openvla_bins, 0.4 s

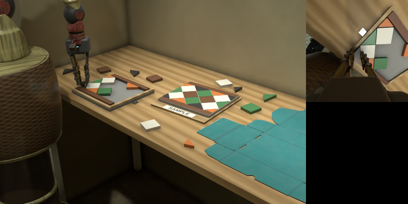R -296 -97 1743, 5 90 43, 100 -3 -6, 21. Base. Camera 709, -5 -90 -43

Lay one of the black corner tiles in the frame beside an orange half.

129 134 131 128 127 128 22 128 128 128
